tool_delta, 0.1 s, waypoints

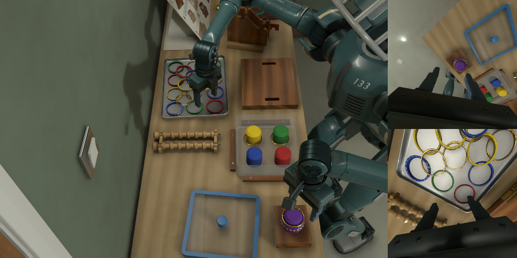R -52 1135 1053, -4 100 -5, 73 7 68, 70. L 188 962 514, 1 100 0, -59 0 81, 60. Base. Camera 1209, -7 78 63, 100 8 0

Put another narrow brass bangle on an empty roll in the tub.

R527492505492500501500 L500500500499500501500 B500500500
